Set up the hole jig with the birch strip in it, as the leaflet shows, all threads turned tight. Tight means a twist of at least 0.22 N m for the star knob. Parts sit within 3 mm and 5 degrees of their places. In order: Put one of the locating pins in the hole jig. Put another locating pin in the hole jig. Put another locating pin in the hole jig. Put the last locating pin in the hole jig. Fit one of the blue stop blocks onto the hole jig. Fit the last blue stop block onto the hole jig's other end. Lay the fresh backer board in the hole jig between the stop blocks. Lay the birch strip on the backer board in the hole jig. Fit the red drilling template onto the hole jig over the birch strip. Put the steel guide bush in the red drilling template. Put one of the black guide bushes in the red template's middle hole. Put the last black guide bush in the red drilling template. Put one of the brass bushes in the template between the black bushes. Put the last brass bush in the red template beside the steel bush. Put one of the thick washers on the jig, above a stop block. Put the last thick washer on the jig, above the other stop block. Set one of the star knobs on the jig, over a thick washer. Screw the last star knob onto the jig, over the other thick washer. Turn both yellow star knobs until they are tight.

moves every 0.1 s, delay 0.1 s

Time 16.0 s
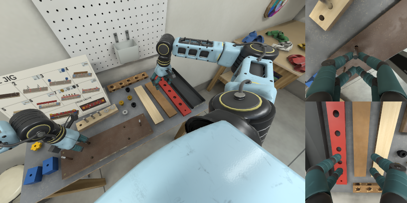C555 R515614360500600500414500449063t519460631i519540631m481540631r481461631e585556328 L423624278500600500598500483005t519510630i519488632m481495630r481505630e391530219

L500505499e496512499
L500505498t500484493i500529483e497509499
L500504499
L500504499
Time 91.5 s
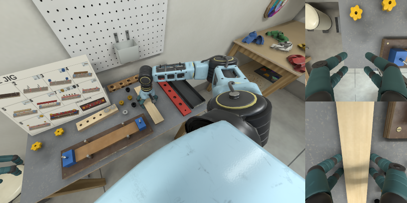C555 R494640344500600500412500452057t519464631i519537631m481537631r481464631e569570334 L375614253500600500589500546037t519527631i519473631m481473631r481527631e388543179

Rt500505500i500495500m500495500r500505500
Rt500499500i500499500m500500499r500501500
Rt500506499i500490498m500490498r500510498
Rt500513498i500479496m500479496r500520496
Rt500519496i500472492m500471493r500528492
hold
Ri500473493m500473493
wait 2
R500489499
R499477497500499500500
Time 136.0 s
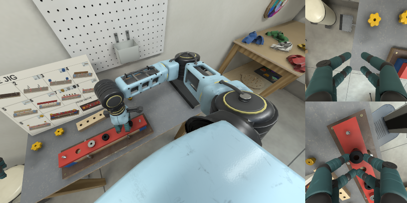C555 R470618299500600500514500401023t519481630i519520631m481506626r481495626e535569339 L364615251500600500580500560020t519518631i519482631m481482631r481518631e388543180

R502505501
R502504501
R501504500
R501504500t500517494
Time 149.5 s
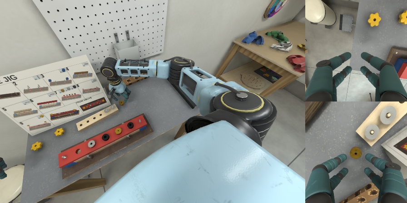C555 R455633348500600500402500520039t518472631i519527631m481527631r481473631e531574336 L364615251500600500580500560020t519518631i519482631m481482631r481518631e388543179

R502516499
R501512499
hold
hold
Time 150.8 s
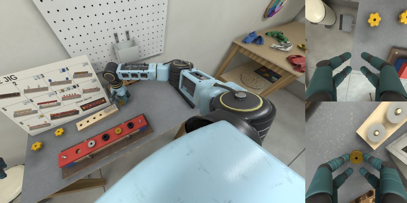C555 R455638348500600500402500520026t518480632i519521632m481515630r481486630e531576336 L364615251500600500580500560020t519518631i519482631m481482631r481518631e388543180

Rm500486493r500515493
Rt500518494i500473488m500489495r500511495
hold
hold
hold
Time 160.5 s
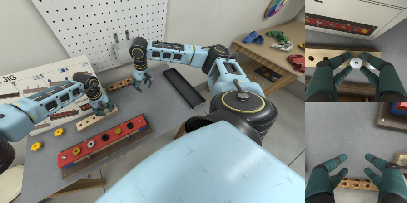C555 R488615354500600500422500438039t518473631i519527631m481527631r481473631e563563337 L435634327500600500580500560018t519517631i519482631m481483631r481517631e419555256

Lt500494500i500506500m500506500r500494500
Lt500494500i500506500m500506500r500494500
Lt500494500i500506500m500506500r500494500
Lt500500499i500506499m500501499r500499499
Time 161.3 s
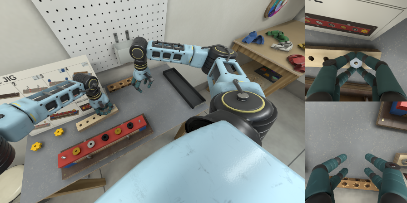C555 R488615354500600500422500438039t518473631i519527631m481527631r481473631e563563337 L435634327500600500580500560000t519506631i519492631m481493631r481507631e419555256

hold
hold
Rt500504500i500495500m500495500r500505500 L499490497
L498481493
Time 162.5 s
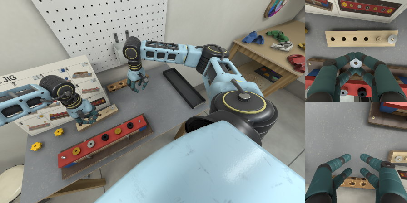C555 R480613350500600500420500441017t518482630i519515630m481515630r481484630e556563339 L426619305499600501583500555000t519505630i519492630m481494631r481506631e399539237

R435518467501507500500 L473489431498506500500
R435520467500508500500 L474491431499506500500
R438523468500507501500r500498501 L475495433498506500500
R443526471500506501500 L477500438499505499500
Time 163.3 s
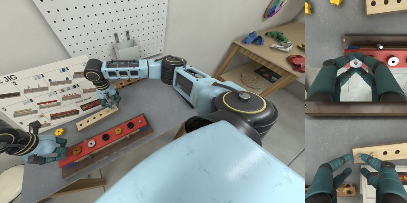C555 R445626334501600500412501452019t518482631i519518631m481518631r481482631e522572335 L412617268500600501588499547000t519505630i519492630m481494631r481506631e387537200

L501502497499501500500
L501500499
L500500499499500500500
hold
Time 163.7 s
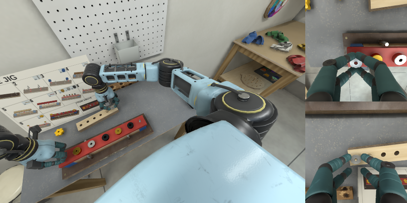C555 R443629333501600500412501452019t518482631i519518631m481518631r481482631e520573333 L411619266500600500589500546000t519505630i519492630m481494631r481506631e386537198

hold
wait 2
R502500500 L502499500
R502500501 L503499500
hold
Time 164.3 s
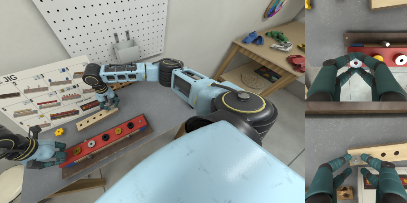C555 R443629333500600500412500452019t518482631i519518631m481518631r481482631e520573333 L411619266500600500589500546000t519505630i519492630m481494631r481506631e386537198

hold
hold
L501500500
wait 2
R501500499 L501500500
R502502499 L501502500
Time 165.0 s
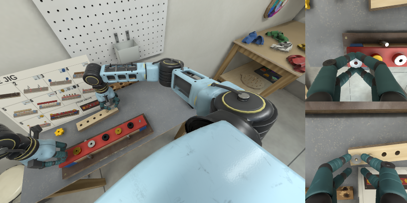C555 R444629333500600500412500452019t518482631i519518631m481518631r481482631e520573334 L411619266500600500589500546000t519505630i519492630m481494631r481506631e386537199

R502504499 L501505501
R502506499 L501507500
R501507499 L501507500
R501507499 L501507500
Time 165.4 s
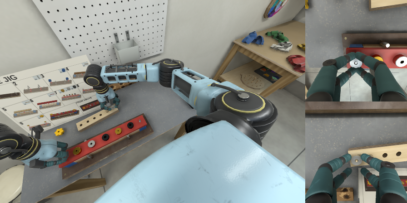C555 R444631333500600500412500452019t518482631i519518631m481518631r481482631e521573333 L411621266500600500589500546000t519504630i519492630m481494631r481506631e386538199

R501499500 L501499499
R501496500
hold
hold
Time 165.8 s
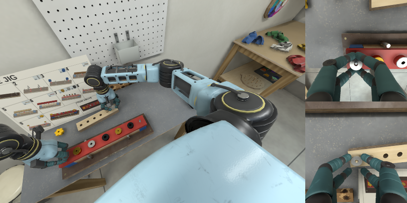C555 R444631333500600500412500452019t518482631i519518631m481518631r481482631e521574333 L411621266500600500589500546000t519504630i519493630m481494631r481506630e386538199

R501499499
hold
hold
Lt499496498i500509496m500509496r500492496
Lt499503500i500501499m500500499r500500499
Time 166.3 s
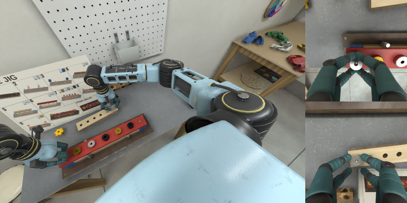C555 R444631333500600500412500452019t518482631i519518631m481518631r481482631e521574333 L411621266500600500589500546000t519504630i519493630m481494631r481506630e386538199

Lt500508500i500495500m500493500r500507500
Lt500508501i500494501m500493501r500507501
Lr500506501
Lm500497500
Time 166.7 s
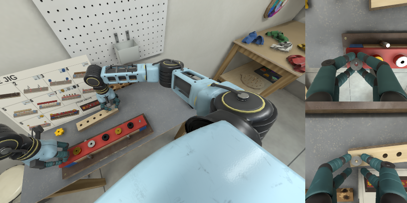C555 R444631333500600500412500452019t518482631i519518631m481518631r481482631e521574333 L411621266500600500589500546005t519511631i519490630m481490631r481510631e386538199

Lt500501500
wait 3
L501499500t500498499i500502499m500502499r500497499
L501497500t500495498i500507497m500507497r500492497
L501494500t500499500i500502500m500501500r500498500
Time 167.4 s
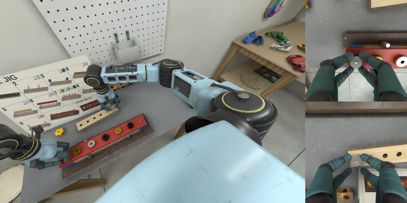C555 R444631333500600500412500452019t518482631i519518631m481518631r481482631e521574333 L411621266500600500589500546008t519512631i519488631m481488630r481512631e386538199

L501493499t500497499i500505498m500504499r500496498
L501492499t500495498i500508497m500507497r500492497
L501492499t500501501i500499501m500498501r500501501
L501492499t500499500i500502500m500501500r500498500
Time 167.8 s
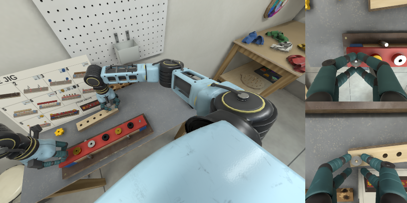C555 R444631333500600500412500452019t518482631i519518631m481518631r481482631e521574333 L411619266500600500589500546000t519508629i519494629m481493629r481506629e386538199

L501492500t500502501i500497501m500498501r500502501
L500493501t500498499i500504499m500504499r500496499
L499495503t500501501i500499501m500499501r500501501
L499497504t500498499i500504499m500503499r500496499
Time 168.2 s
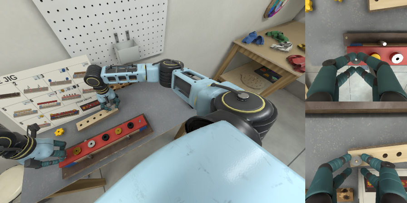C555 R444631333500600500412500452019t518482631i519518631m481518631r481482631e521574333 L411616266500600500589500546000t519509630i519494629m481492629r481506630e386537198

L498499505t500494498i500508497m500508497r500492497
L499501505t499500500i500499500m500500501r500501500
L499503504t500501501i500496501m500498501r500504501
L500505502m500498501
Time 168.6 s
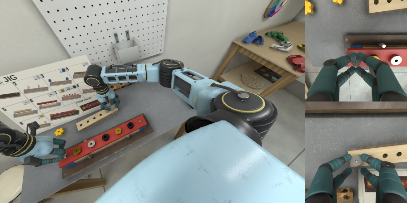C555 R444631333500600500412500452019t518482631i519518631m481518631r481482631e521574333 L410616268500600499589500546000t518508630i519494630m481492630r481506630e386537199

L500506501i500497501r500502501
L501506500
L501507500i500499501
L501506499
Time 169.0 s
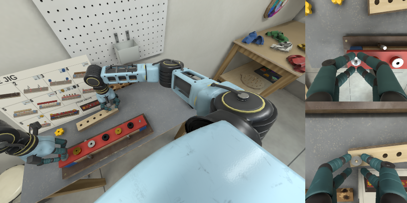C555 R444631333500600500412500452019t518482631i519518631m481518631r481482631e521574333 L410618268500600500589500546002t519509631i519491631m481491631r481509631e386537200

hold
hold
hold
hold
R501503499
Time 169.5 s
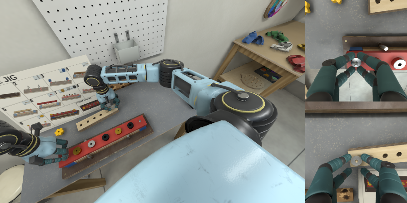C555 R444631333500600500412500452019t518482631i519518631m481518631r481482631e521574333 L410620268500600500589500546003t519509631i519490631m481491631r481509631e386538201

R501507499
R501510499
R501510500
R501508500
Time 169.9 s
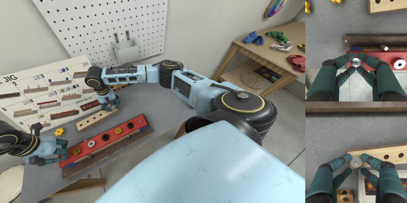C555 R444633333500600500412500452019t518482631i519518631m481518631r481482631e520574333 L410620268500600500589500546003t519509631i519490631m481491631r481509631e386538201

hold
hold
R501500499
hold
hold
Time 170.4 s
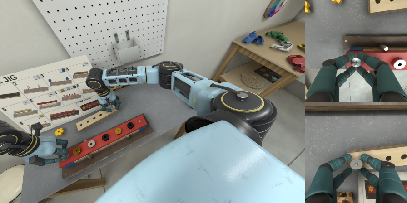C555 R444635333500600500412500452019t518482631i519518631m481518631r481482631e520575333 L410620268500600500589500546003t519509631i519490631m481491631r481509631e386538201

Rt500506500i500495500m500495500r500505500
hold
Rt500506500i500495500r500505500
Rt500506500i500495500m500495500r500505500
Rt500506500i500495500m500495500r500505500
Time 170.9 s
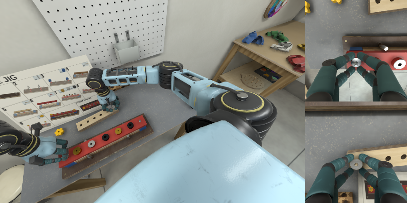C555 R444635333500600500412500452008t518489631i519513631m481513631r481487631e520575333 L410620268500600500589500546003t519509631i519490631m481491631r481509631e386538201

Rt500506500i500495500r500505500
Rt500501499i500495500m500501500r500505500
Rt500502499i500498499m500499499r500501499
Rt500505497i500494497m500493497r500505497
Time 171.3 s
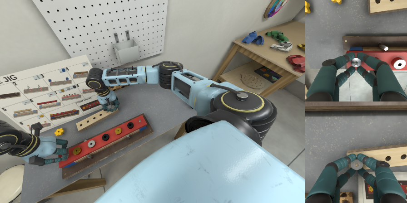C555 R444635333500600500412500452000t518493632i519509632m481512631r481491632e520575333 L410620268500600500589500546003t519509631i519490631m481491631r481509631e386538201

Rt500509497i500490495m500487495r500510495
Rt500510496i500487494m500486494r500513494
Rr500511495
hold
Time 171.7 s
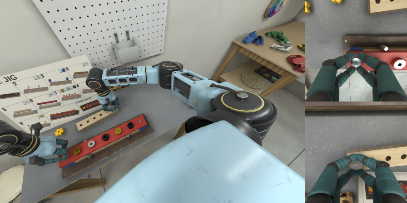C555 R444635333500600500412500452000t519496631i519508631m481507630r481494630e520575333 L410620268500600500589500546003t519509631i519490631m481491631r481509631e386538201

hold
R503491498 L497493501t500512500i500488500m500488500r500512500
R506482496 L491487502t500517500i500484500m500483500r500517500
R516472490 L477486505
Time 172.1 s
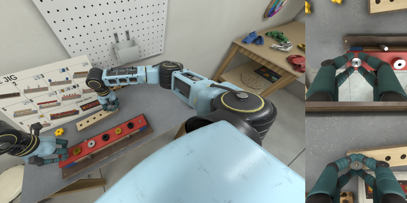C555 R444634332500600500412500452000t519496631i519508631m481507630r481495629e521575333 L409619268500600500589500546014t519515631i519485632m481486631r481514631e386538201

R527466483 L463491508
R539466476 L450500512e500502503
R547469471 L443508513r500501500
R553475467499500500500 L439514514
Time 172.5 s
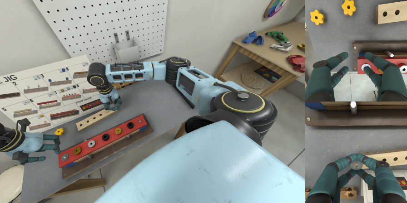C555 R452624327499600501412500452000t519496631i519508631m481507630r481495629e527573336 L398617271501600499589500546035t519526631i519475631m481474631r481526631e386538199

R556478465 L438517514
R558482464e543494505 L437520514
R559485463e541493503 L439522514
R557491465 L443524513
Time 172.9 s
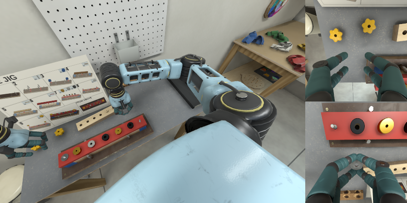C555 R469617317498600501412499452000t519496631i519508631m481507630r481495629e541572338 L378622276501600499589499546035t519526631i519474631m481474631r481526631e386541203

R552498467 L449526511
R540507475 L461525508
R527513482 L474523506
R515512490 L486516503
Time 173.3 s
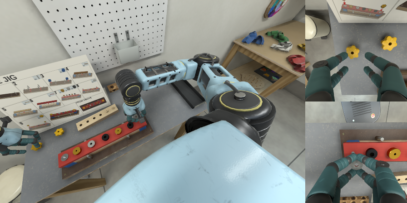C555 R483616307499600501412499452000t519496631i519508631m481507630r481495629e553570338 L363630279501600499589499546035t519526631i519474631m481474631r481526631e386547211

hold
L499503500
hold
hold
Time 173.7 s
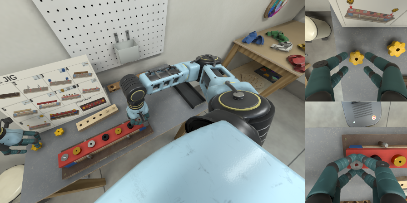C555 R486619306499600500412500452000t519496631i519508631m481507630r481495629e556571337 L360633280500600499589500546035t519526631i519474631m481474631r481526631e387550214

hold
R501501500 L501500500
R501503500 L501502500
R501504500 L501504499
R501505500 L501506499
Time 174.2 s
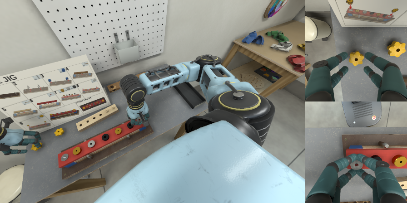C555 R486619306500600500412500452000t519496631i519508631m481507630r481495629e556571337 L360633280500600500589500546035t519526631i519474631m481474631r481526631e387550214

R501506500 L501506499
R501506500 L501507499
R501506500 L501506499
R501505500 L501506499
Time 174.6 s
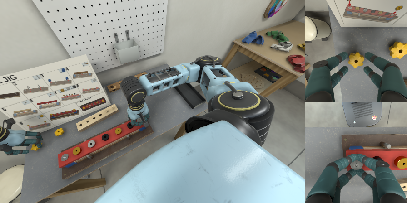C555 R486621306500600500412500452000t519496631i519508631m481507630r481495629e556572337 L360636280500600500589500546035t519526631i519474631m481474631r481526631e387551214

R501505499 L501506499
R501503499 L501506499
R501500499 L501499499
L501497500
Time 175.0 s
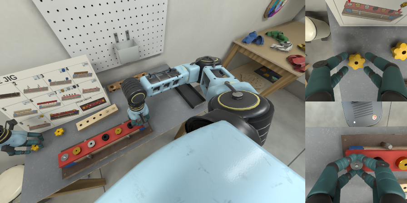C555 R486622306500600500412500452000t519496631i519508631m481507630r481495629e556572337 L360638280500600500589500546035t519526631i519474631m481474631r481526631e387552215

hold
hold
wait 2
L501502499
L501504499
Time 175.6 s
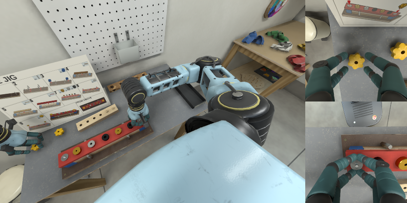C555 R486622306500600500412500452000t519496631i519508631m481507630r481495629e556572337 L360637280500600500589500546035t519526631i519474631m481474631r481526631e387552215

L501505499
hold
hold
hold
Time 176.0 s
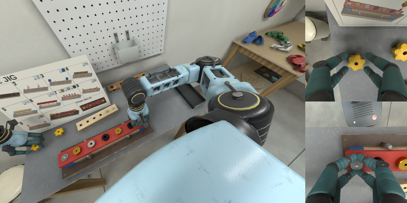C555 R486622306500600500412500452000t519496631i519508631m481507630r481495629e556572337 L360638280500600500589500546035t519526631i519474631m481474631r481526631e387552215

hold
Rt500506497i500490495m500492496r500508496 Lt500496500i500506500m500504500r500495500
Rt500498499i500498498m500499499r500500499
Rt500489500i500507500m500508501r500491501 Lt500496500i500506500m500504500r500495500
Rt499487501i500510501m500511502r500488502 Lt500496501i500506500m500504501r500495500
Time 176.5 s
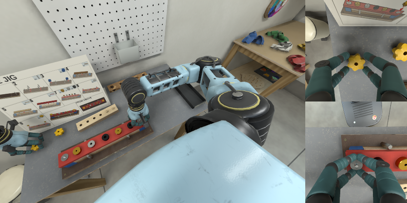C555 R486622306500600500412500452000t519494630i519508630m481508630r481493630e556572337 L360638280500600500589500546028t519523631i519479631m481477631r481522631e387552215

Rt499487501i500511501m500511502r500488502 Lt500496501i500501500m500504501r500499500
Rt499491501i500509501m500507501r500493501 Lt500495500m500505500
Rt500494500i500507500m500503500r500497500 Lt500498499i500504499m500502499r500497499
Rm500500499 Lt500495498i500512496m500508497r500490497
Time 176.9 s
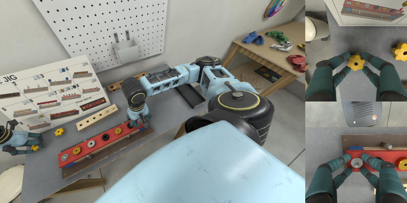C555 R486622306500600500412500452022t518481631i519519631m481518631r481482631e556572337 L360638280500600500589500546024t519519632i519479632m481480632r481522632e387552215

Ri500501500m500498499r500502499 Lt500491497i500518494m500514495r500483495
Rt500505499i500492498m500493498r500507498 Lt500489496i500519493m500517494r500481493
Rt500510498i500485496m500487496r500513496
Rt500512496i500482494m500485494r500515494
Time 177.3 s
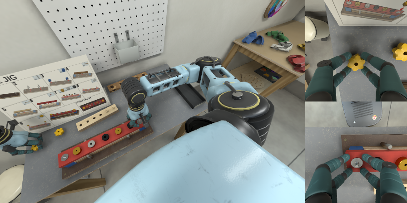C555 R486622306500600500412500452020t518481630i519518630m481515630r481485630e556572337 L360639280500600500589500546019t519518631i519482631m481481631r481519631e387552215

Rt500499501i500503502m500505502r500494502
hold
hold
R503490502i500505501 L503489500
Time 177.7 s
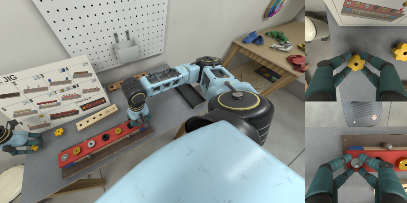C555 R486622306500600500412500452014t518484630i519514630m481514630r481485630e556572337 L360638280500600500589500546019t519518631i519482631m481481631r481519631e387552215

R506482507i500503500 L507479501
R516475519i500502500 L519467503
R526475530i500501500m500501500 L533461506
R536480542 L550464509
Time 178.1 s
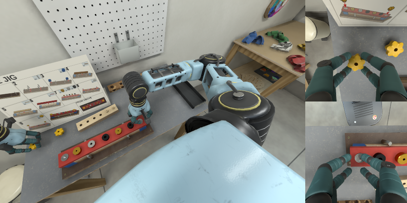C555 R489617309499600500412500452020t518482631i519518631m481517631r481482631e559570337 L363632281500600500589500546019t519518631i519482631m481481631r481519631e387550214

R542486549 L562470512
R545492553 L569479513
R546496554 L572485514e505485513
R546498554 L574488514
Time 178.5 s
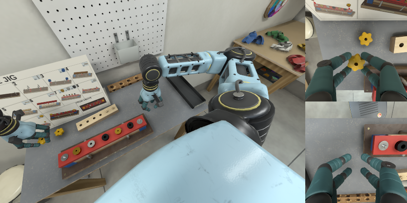C555 R501613324499600500412499452020t518482631i519518631m481518631r481482631e575561333 L381623285499600500589501546019t519518631i519482631m481481631r481519631e387544212

R546499554 L575490514
R544499553 L575491514
R541501549 L575491514
R534503540 L574490514
